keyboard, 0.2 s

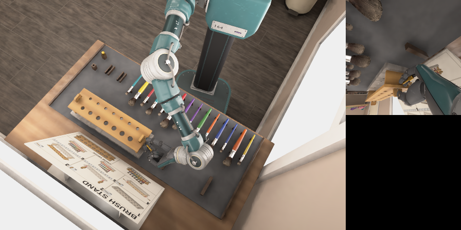R -38 991 286, -85 5 53, -19 90 -40, 18, tips 15 30 125, 24 64 126, 6 64 125, -10 40 66, -22 39 60. Base. Camera 1083, 5 92 38, 100 -6 0

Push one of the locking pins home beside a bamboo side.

> d7 s5 i1 l2
